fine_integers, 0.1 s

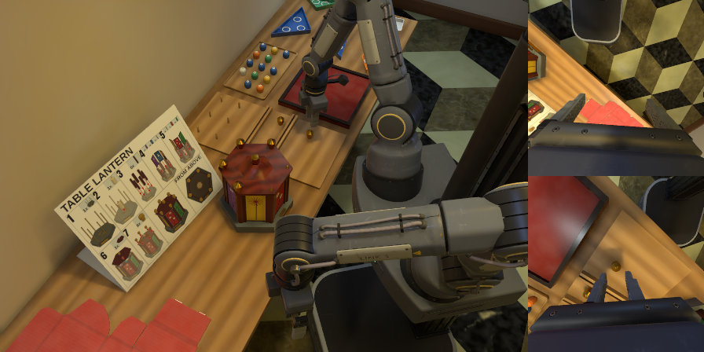R 197 -455 896, 0 1 -100, -8 100 1, 33. L 435 221 1124, 0 0 -100, 0 100 0, 110. Base. Camera 556 573 1987, -12 -60 -79, -98 20 0
19720,-45456,89582,1328,-31359,-87,3269,43539,22101,112363,-1,-31394,0,11000,0,0,0

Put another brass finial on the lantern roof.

19608,-45459,88416,1404,-31374,10,3269,43484,22141,112382,0,-31405,4,11000,0,-4,-3
